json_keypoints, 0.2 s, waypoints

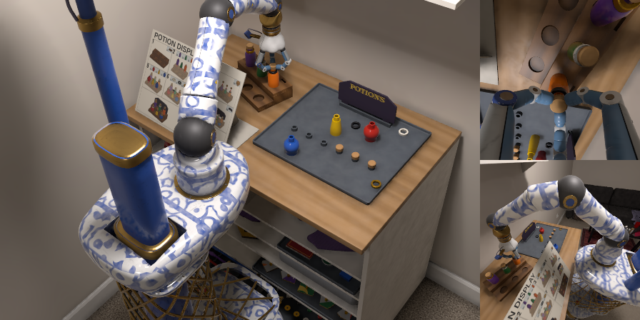R 602 168 123, 2 1 -100, 95 -31 1, 19, tips 0 -19 131, 13 8 132, -16 9 131. Base. Camera -722 -920 1409, 50 49 -71, 64 -76 -7
{"arm": {"points": [599.9, 166.8, 243.0, 583.0, 173.7, 122.7, 620.5, 161.7, 123.2], "thumb": [0.0, -18.9, 131.4], "index": [13.5, 8.1, 131.6], "middle": [-15.9, 9.3, 131.3]}, "base": [0.0, 0.0, 0.000]}

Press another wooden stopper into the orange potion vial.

{"arm": {"points": [600.3, 167.0, 230.8, 590.1, 171.5, 110.7, 613.2, 164.1, 110.9], "thumb": [0.0, -6.6, 123.8], "index": [-4.5, -0.2, 118.8], "middle": [3.0, -1.3, 117.1]}, "base": [0.1, 0.1, 0.000]}
